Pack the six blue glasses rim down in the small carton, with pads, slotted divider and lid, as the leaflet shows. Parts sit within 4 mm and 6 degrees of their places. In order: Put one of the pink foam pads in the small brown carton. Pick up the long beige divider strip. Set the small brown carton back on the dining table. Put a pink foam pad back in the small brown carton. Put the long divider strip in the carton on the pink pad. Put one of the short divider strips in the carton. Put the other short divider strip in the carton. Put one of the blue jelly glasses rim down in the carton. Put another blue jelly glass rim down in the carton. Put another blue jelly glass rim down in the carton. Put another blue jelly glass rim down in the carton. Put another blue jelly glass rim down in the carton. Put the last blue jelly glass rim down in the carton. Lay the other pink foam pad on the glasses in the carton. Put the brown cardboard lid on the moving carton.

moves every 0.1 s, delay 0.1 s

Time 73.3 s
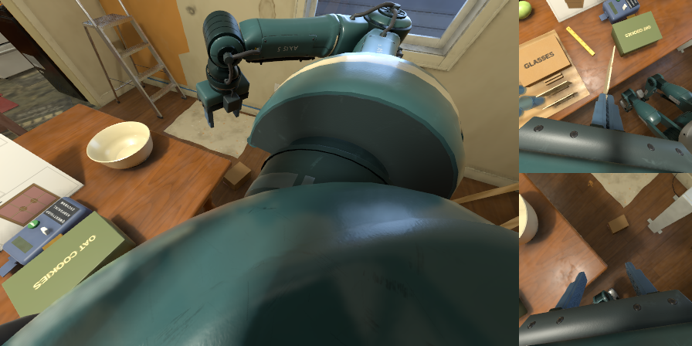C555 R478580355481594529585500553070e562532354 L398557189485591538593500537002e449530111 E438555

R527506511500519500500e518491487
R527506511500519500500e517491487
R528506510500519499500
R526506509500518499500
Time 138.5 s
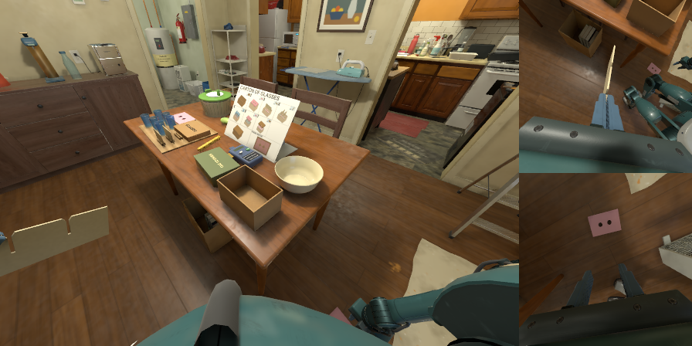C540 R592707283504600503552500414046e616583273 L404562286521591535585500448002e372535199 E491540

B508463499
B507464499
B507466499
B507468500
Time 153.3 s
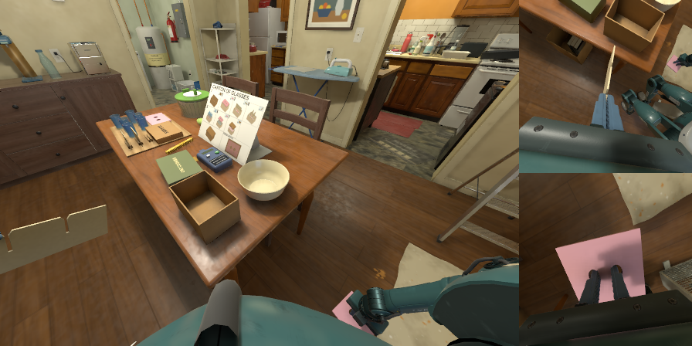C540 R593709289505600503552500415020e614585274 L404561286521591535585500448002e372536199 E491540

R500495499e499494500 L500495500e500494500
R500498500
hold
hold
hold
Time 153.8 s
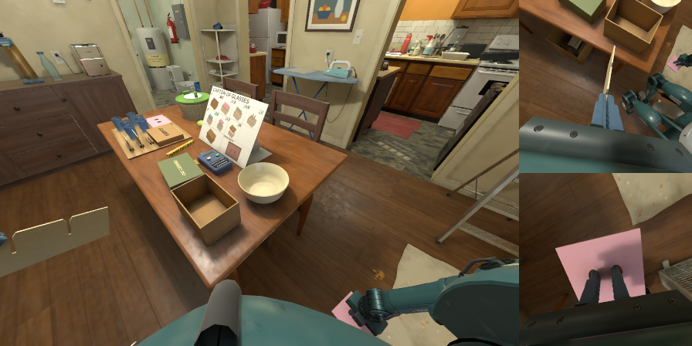C540 R594710289505600503552500415020e613585275 L404562286521591535585500448002e372535198 E491540

R502476504501495500500 L500499500
R503454509502490500500
R505444511502488499500
R504444510502488499500
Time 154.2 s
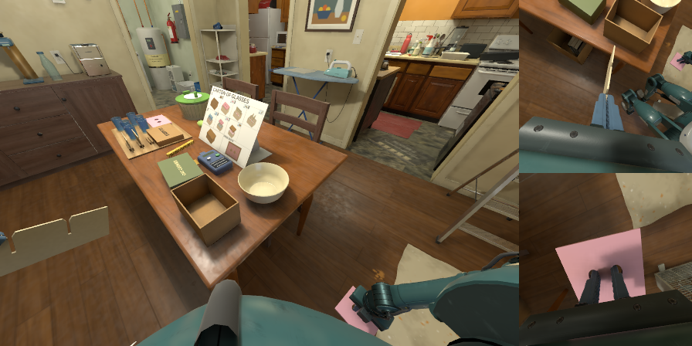C540 R594697291505600505560501420020e619577274 L404562286521591535585500448002e372536199 E491540

R504444510502488500500e521457492
R503444511502488500500
R503444511502488499500
R504444510502488499500
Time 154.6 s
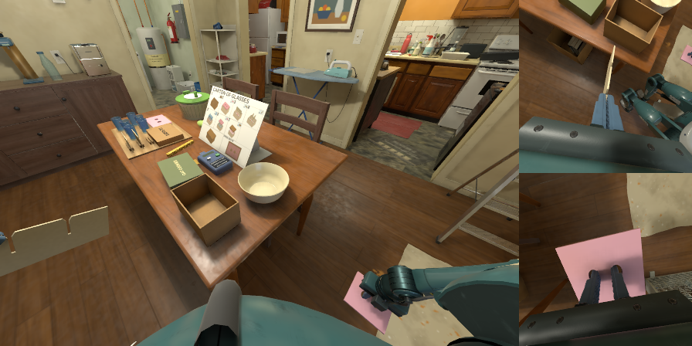C540 R596673295505600509573503431020e628559269 L404562286521591535585500448002e372536199 E491540

R504445510501488499500
R504445510501488499500
R503444510502488500500
R503444510502488500500
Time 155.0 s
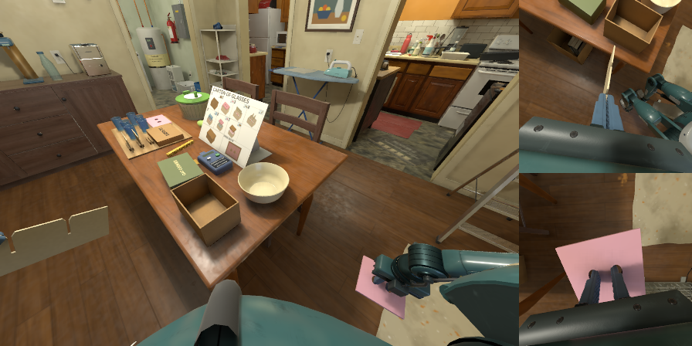C540 R598650299505599512584503445020e634544259 L404562286521591535585500448002e372536199 E491540

R503444511502488499500
R503444511502488499500
R500444512502488500500
R495446513502487500500e499490477
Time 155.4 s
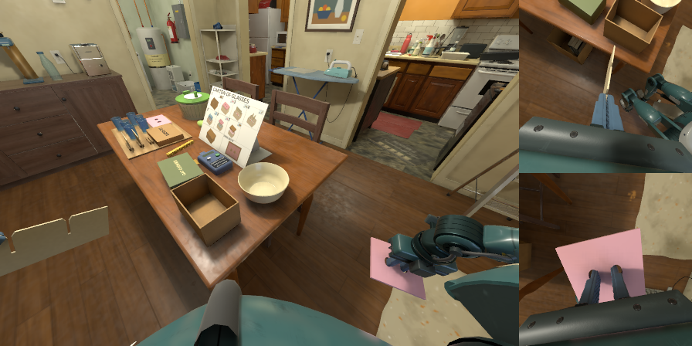C540 R599626303503599516592503460020e635533246 L404562286521591535585500448002e372536199 E491540

R486449517502487499500
R476453520502486499500
R466462522502486499500
R459469524502487499500
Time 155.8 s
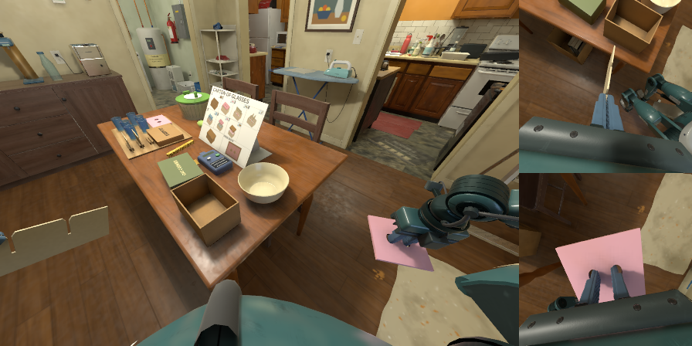C540 R591605310501598519598503479020e635531241 L404562286521591535585500448002e372536199 E491540

R454475525502488500500
R452478524502488500500
R451479524502488500500
R451480524502488500500
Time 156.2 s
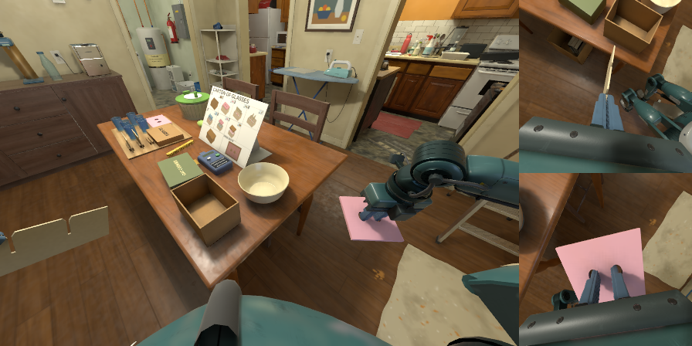C540 R572595321498598522600502498020e633540260 L404562286521591535585500448002e372536199 E491540

R452480523502488499500
R452480523502489499500e469510556
R452480523502489500500
R455481522502489500500
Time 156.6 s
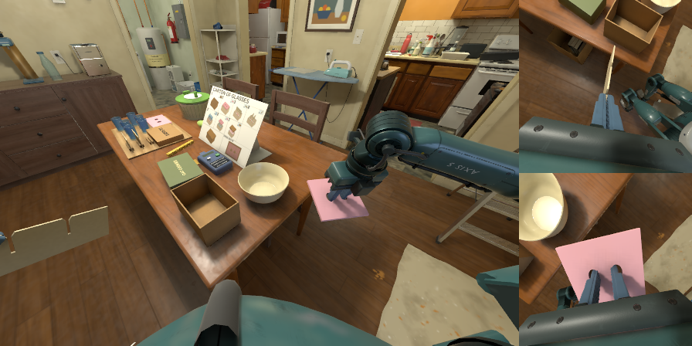C540 R552586331496597524599501515020e623548285 L404561286521591535585500448002e372535199 E491540

R469487515502492500500
R485494507
R496499502
R499500501
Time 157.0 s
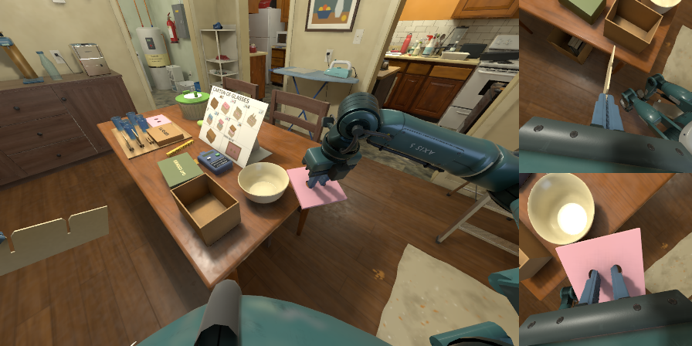C540 R541581336494597525597500524020e612548298 L404561286521591535585500448002e372536199 E491540

hold
R500500500500499500500
hold
R500500500500500500500
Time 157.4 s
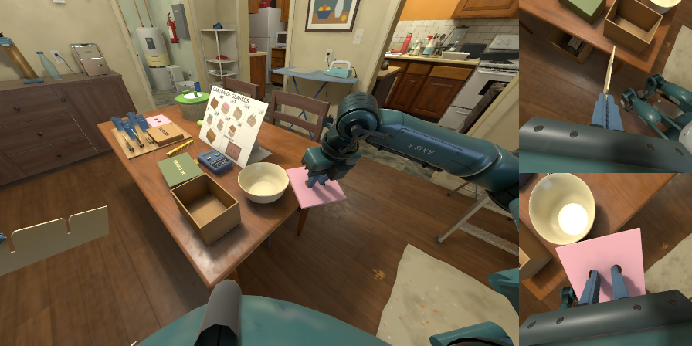C540 R541581337493597525597500525020e612548299 L404561286521591535585500448002e372536199 E491540

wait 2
B500501500
B498505500
B496510500
B495515500
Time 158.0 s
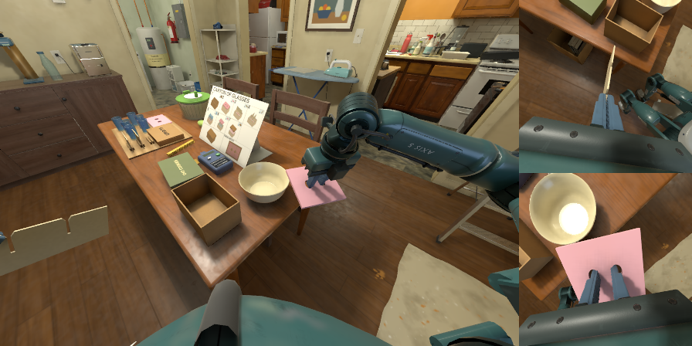C540 R540581336493597525597500524020e612548299 L404561286521591535585500448002e372536199 E491540

B494519500
B492523500
B490527501
B489531501
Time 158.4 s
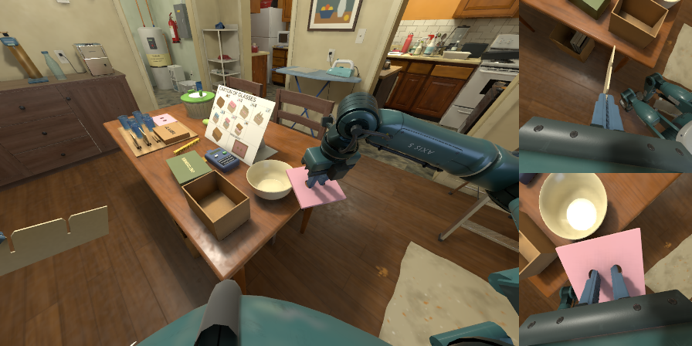C540 R540581337493597525597500524020e613548299 L404561286521591535585500448002e373536199 E491540

B488534500
B487536500
B487537500
B487537501
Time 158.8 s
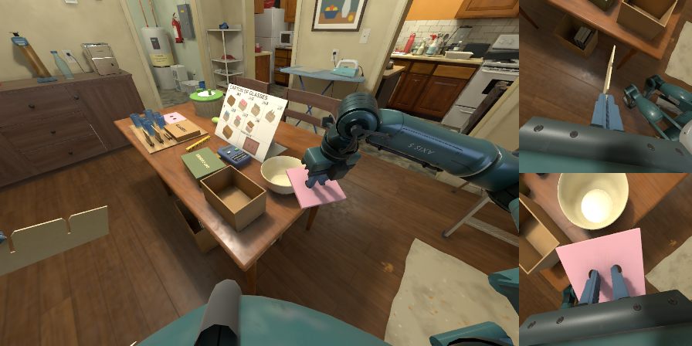C540 R541581337494597525597500524020e614548300 L404561286521591535585500448002e374536200 E491540

B487537501
B487537501
B488535500
B488533500
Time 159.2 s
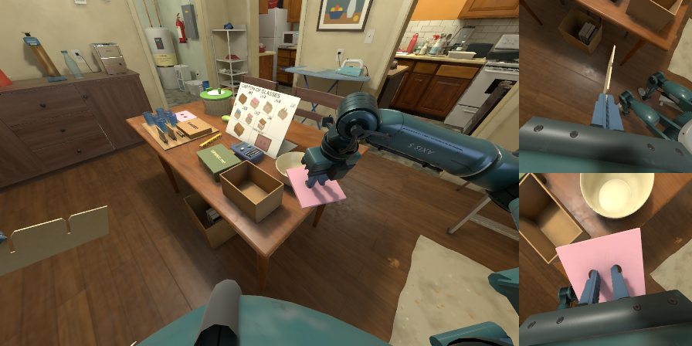C540 R541581337494597525597500524020e614548300 L404561286521591535585500448002e374536200 E491540

B489531500
B490528500
B492523500
B494519501
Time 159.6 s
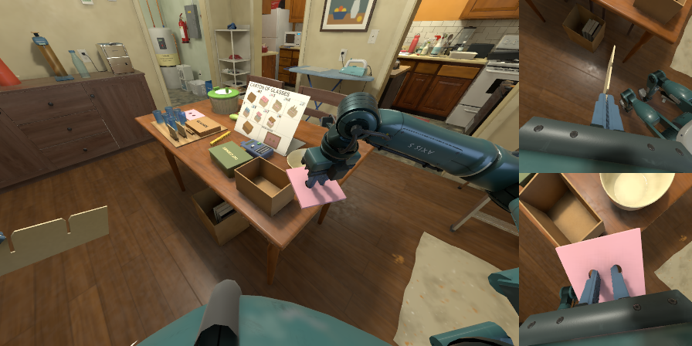C540 R541581337494597525597500524020e614548299 L404561286521591535585500448002e373536199 E491540

B495514501
B496510500
hold
B500502499
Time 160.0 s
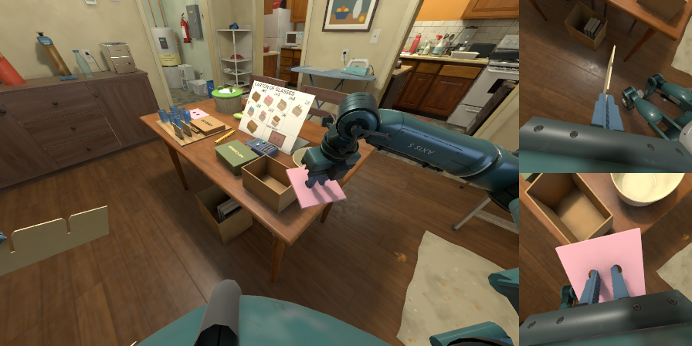C540 R541581337494597525597500524020e613548299 L404561286521591535585500448002e372536199 E491540

B502503496
B503506493
B504509489
B506512485
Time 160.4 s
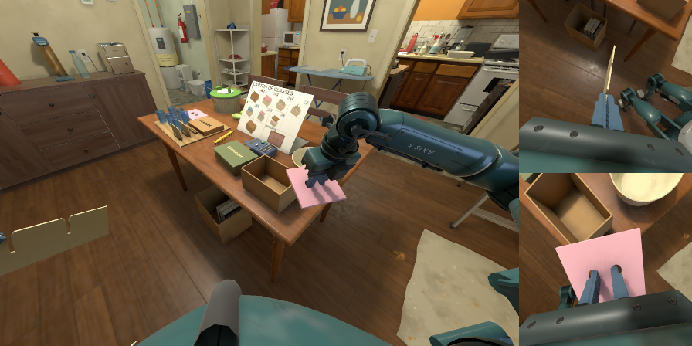C540 R541581337493597525597500524020e612548299 L404561286521591535585500448002e373536198 E491540

B507515482
B509518479
B510521476
B511523472
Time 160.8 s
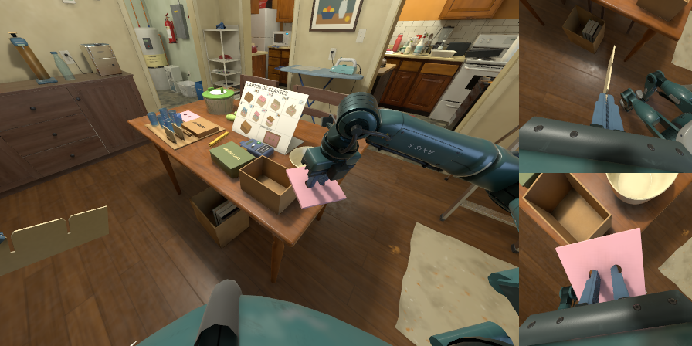C540 R541581337493597525597500524020e613548299 L404561286521591535585500448002e373536197 E491540

B512525469
B514526467
B515528465
B516531462
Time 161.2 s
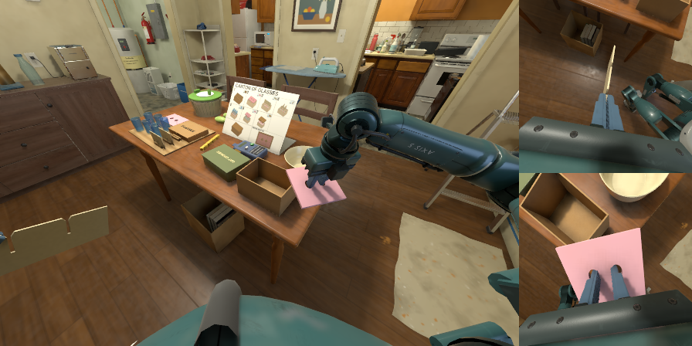C540 R541581337493597525597500524020e613548300 L404561286521591535585500448002e374536197 E491540

B517533460
B518534458
B518535456
B519537454
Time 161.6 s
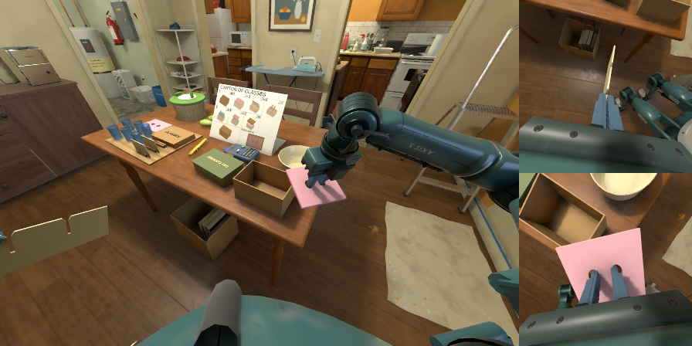C540 R541581337493597525597500524020e613548300 L404561286521591535585500448002e374536196 E491540

B520538453
B520538452
B520539452
B521539451
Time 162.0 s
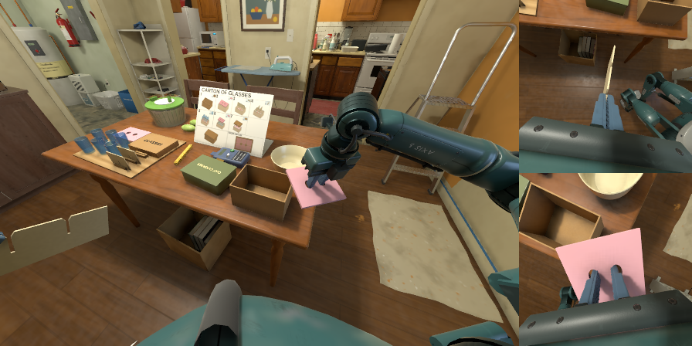C540 R541581337493597525597500524020e613548300 L404561286521591535585500448002e375536196 E491540

B521540451
B521539451
B521539451
B520539452
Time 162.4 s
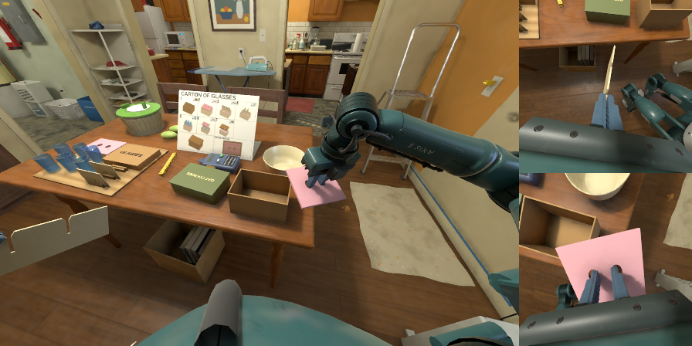C540 R541581337493597525597500524020e613548300 L404561286521591535585500448002e375536196 E491540

B520538453
B519537454
B519536455
B518535456
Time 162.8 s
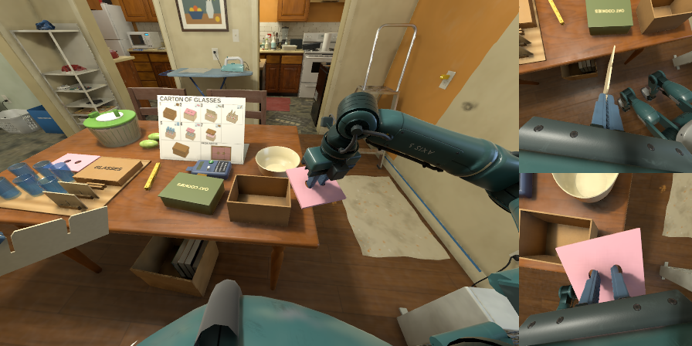C540 R541581337493597525597500524020e613548300 L404561286521591535585500448002e374536196 E491540

B518534458
B517532461
B515530463
B514528465
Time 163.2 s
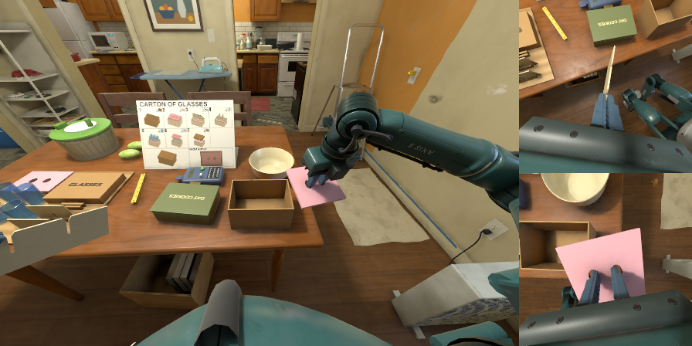C540 R541581337494597525597500524020e613548300 L404561286521591535585500448002e374536196 E491540

B513526468
B512524471
B511522473
B510519476
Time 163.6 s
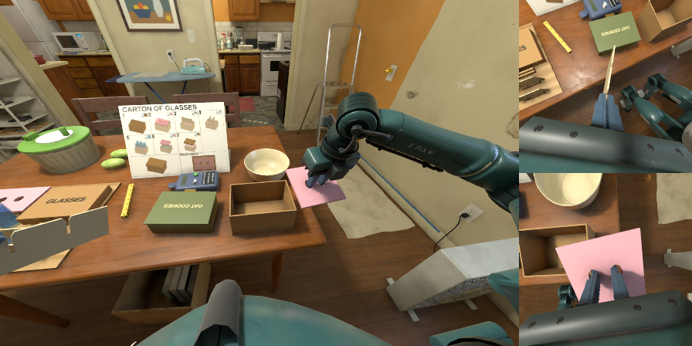C540 R541581337494597525597500524020e613548299 L404561286521591535585500448002e374536197 E491540

B508516480
B506513484
B505511487
B504508490
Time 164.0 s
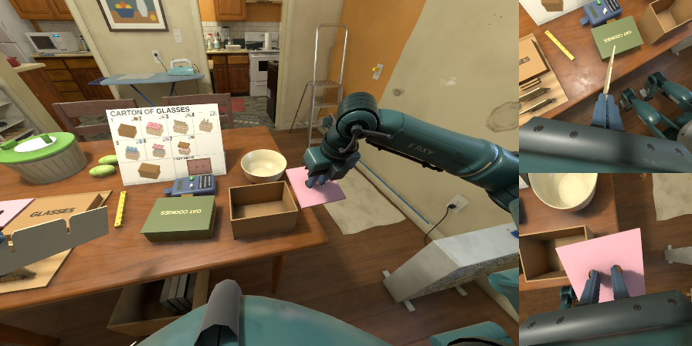C540 R541581337494597525597500524020e612548299 L404561286521591535585500448002e373536198 E491540

B503505494
hold
hold
hold
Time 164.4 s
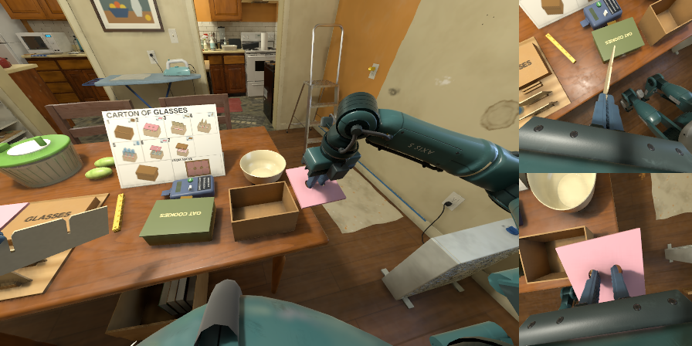C540 R541581337494597525597500524020e612548299 L404561286521591535585500448002e372536199 E491540

R484507507500502500500
R468514514500504500500
R461517517500504499500
R464515515500504500500
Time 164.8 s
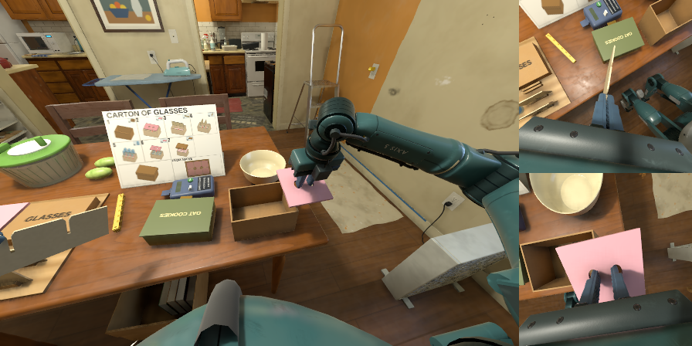C540 R532585340495597525598500521020e606550304 L404561286521591535585500448002e372536199 E491540

R475510510
R487505506
R495502502
hold
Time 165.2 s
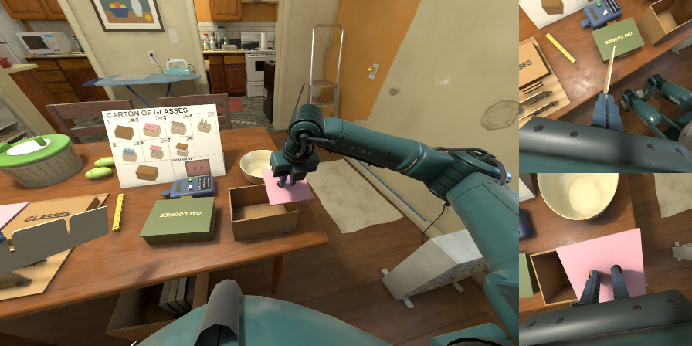C540 R523589345495597525598500518020e596553311 L404561286521591535585500448002e372536199 E491540

hold
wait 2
R480504496498501499500
R461508492495501499500
R455512491494500498500
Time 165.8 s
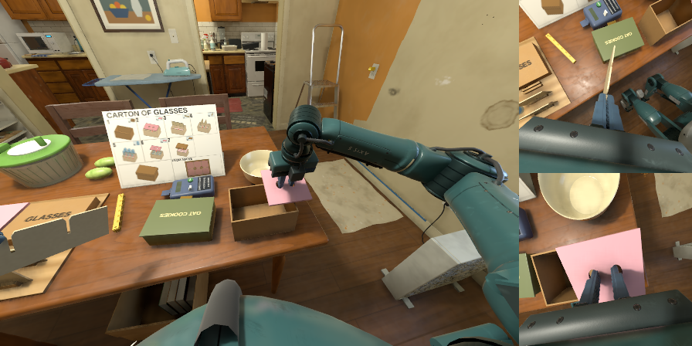C540 R520589344496597524598500517020e592553312 L404561286521591535585500448002e372536199 E491540

R463514492495500499500
R478517495
R491519498498500500500
R499515498494500499500
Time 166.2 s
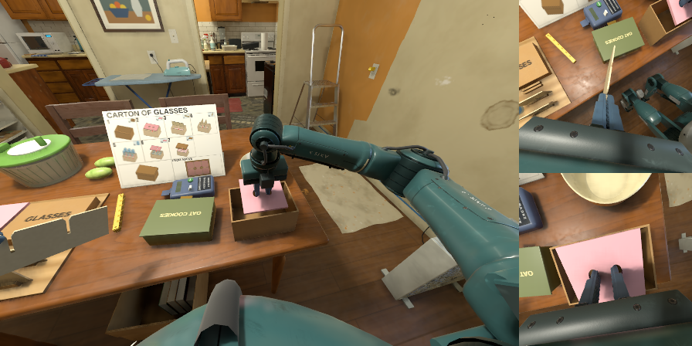C540 R505595341498598517599499517020e578556317 L404561286521591535585500448002e372536199 E491540

R501510497490500498500
R500508498490500498500
R500510499493500499500
R500516500495500499500
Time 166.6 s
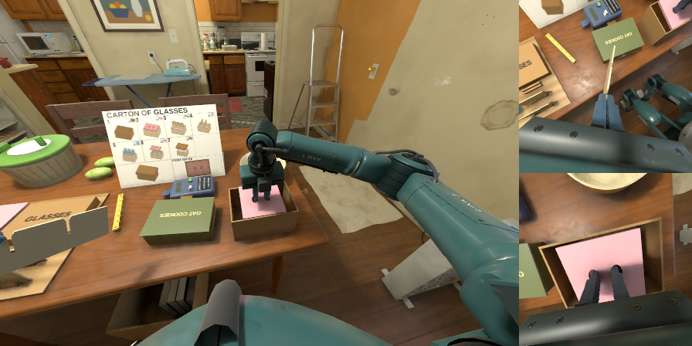C540 R504601340500600505599499517020e575559317 L404561286521591535585500448002e372536199 E491540

R500523500496500499500
R500529501
R500533501
R500534500
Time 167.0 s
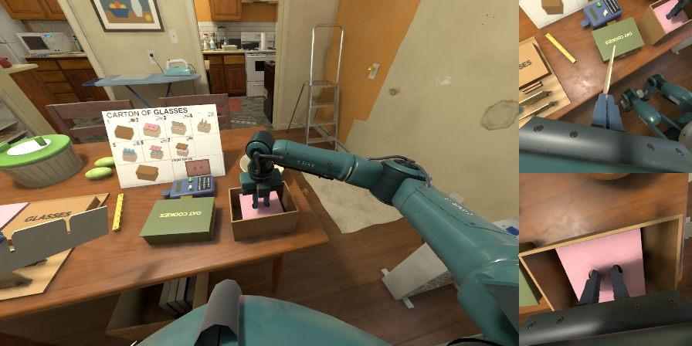C540 R504610341501600500599499517020e574562317 L404561286521591535585500448002e372536199 E491540

R500531500
R500523500
R500514499
R501506500
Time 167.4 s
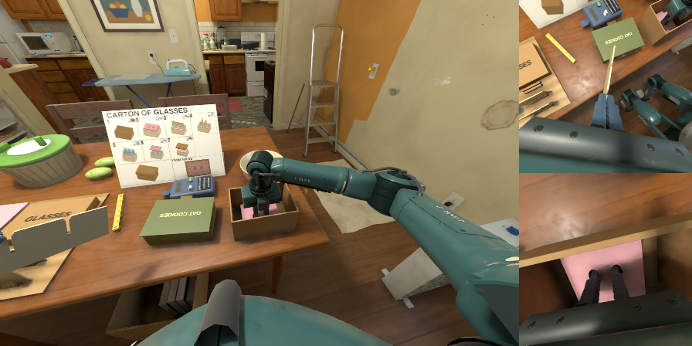C540 R504623341501600500599499517020e574568315 L404561286521591535585500448002e372536199 E491540

R501502500
hold
hold
R500500500500500500516
hold
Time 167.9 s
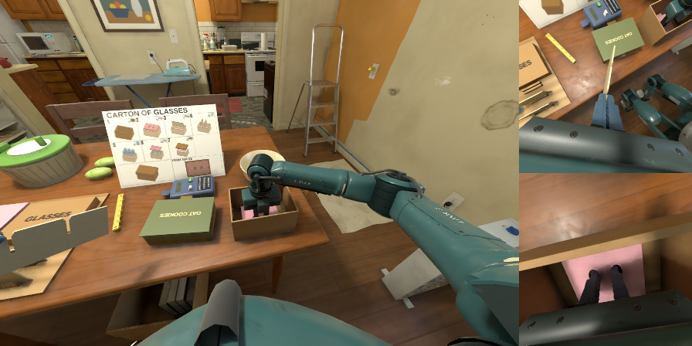C540 R505624341501600500599499517020e574569314 L404561286521591535585500448002e372536199 E491540

hold
hold
hold
hold
R500487500 L500504504500504500500
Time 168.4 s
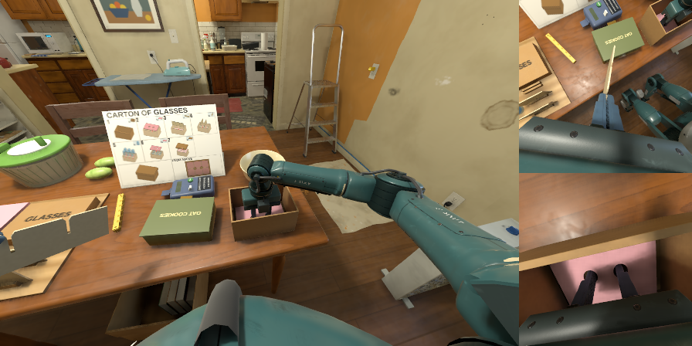C540 R505624341501600500599499517036e574569314 L404561286521591535585500448002e372536199 E491540

R500466500 L500510510500512500500
R500450501 L499514514500518500500
R499445500 L499515516500519500500
R502453500500497501500 L499516516500519500500
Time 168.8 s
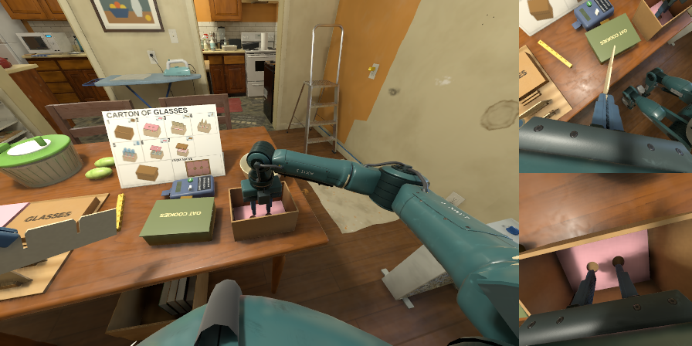C540 R505612341501600501599499517036e575563316 L404565289526591531576500436002e370536203 E491540

R506467502502492503500 L500516516500519500500
R509481504503488505500 L500515516500519500500
R511491504504485506500 L499515516500519500500
R512497503504483507508 L498516515500519500500
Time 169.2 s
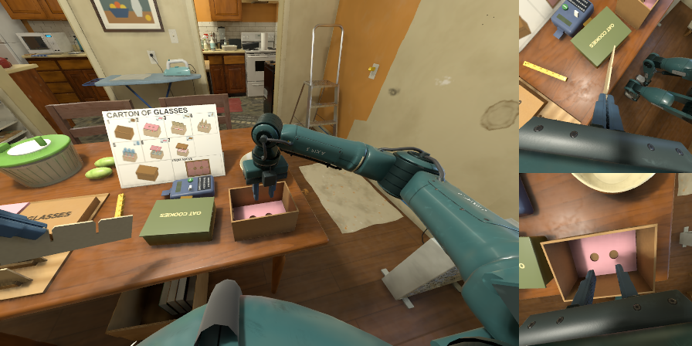C540 R507597341496600503596503527036e579557317 L403572296534591522555500417002e368538213 E491540

R512498503504483507500 L499516514501519500500
R512498504504483507500 L499516513501519500500
R513498504505483507500 L499517512500519500500
R513498503505483507500 L499527510500514500500
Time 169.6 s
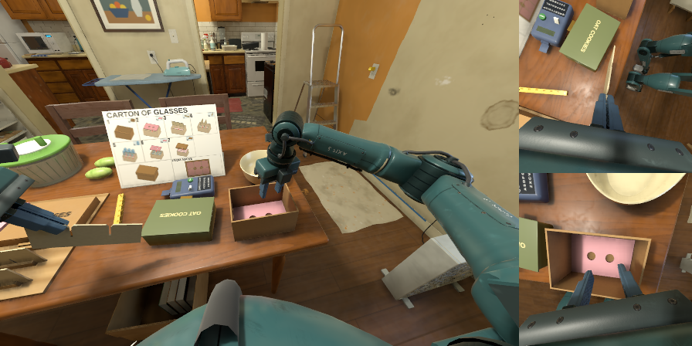C540 R512595343485599507586509551044e588557313 L403579302539591512530500404002e367541223 E491540

R513497503505483507500 L499541507500507500500
R512498503504483507500 L499541504
R512498503504483507500 L499525502
R513497503505483507500 L500510501
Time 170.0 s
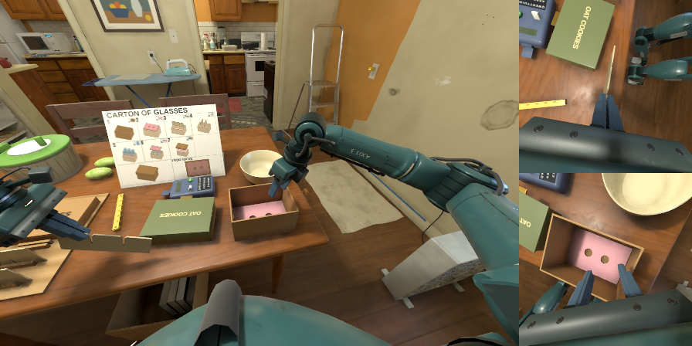C540 R517594344473596509569513571044e598558308 L402593305541591506516500401002e367544228 E491540

R513497502505483507500
R512497502505483507500
R512498502504483507500 L500500500
R513498503504483507500
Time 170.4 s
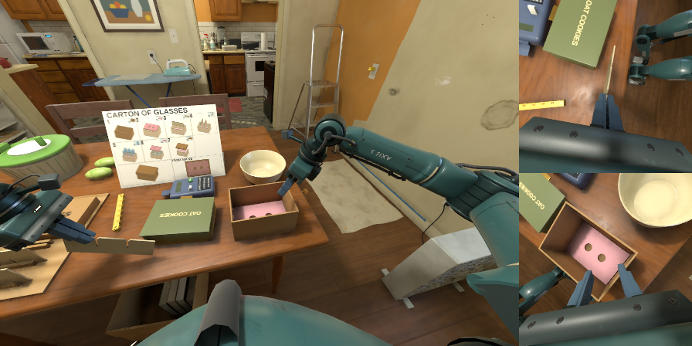C540 R523593345461592507547513587044e606559302 L402596306540591507516500401002e367544228 E491540

R513498502505483507500
R513497502505483507500
R513497501505483507500
R513497502504483507500
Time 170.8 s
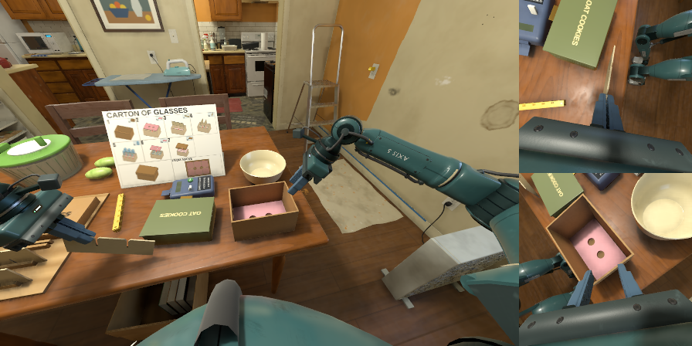C540 R528592346451587502522510597044e611559297 L402596306540591507517500401002e367544228 E491540

R513497501504483506500
R513497501505483506500
R513497501505483507500
R511498501504486506500
